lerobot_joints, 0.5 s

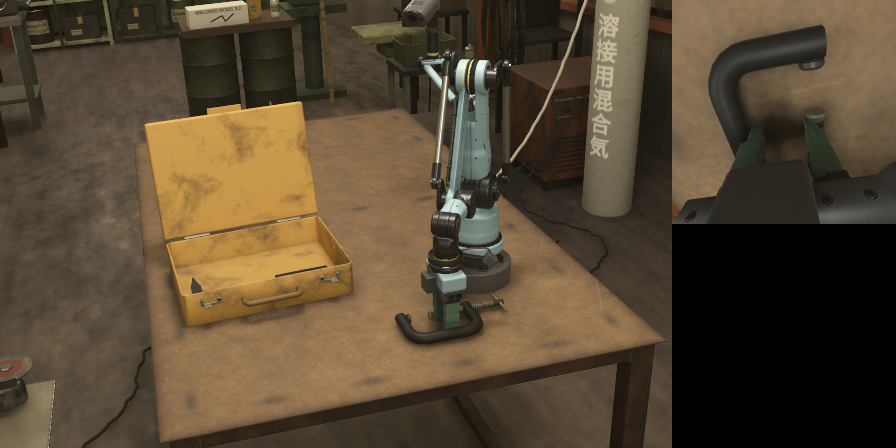R joints -61 5 158 0 90 52, 106 192 853, 0 0 -100, 16 -99 0, 44. Camera 410 1619 1752, -6 -91 -42, -99 10 -6
{"j1.pos": -61.3, "j2.pos": 5.5, "j3.pos": 157.7, "j4.pos": -0.2, "j5.pos": 89.9, "j6.pos": 52.4, "grip.pos": 47}

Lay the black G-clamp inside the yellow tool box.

{"j1.pos": -48.6, "j2.pos": -10.1, "j3.pos": 133.8, "j4.pos": 0.3, "j5.pos": 89.9, "j6.pos": 39.0, "grip.pos": 61}
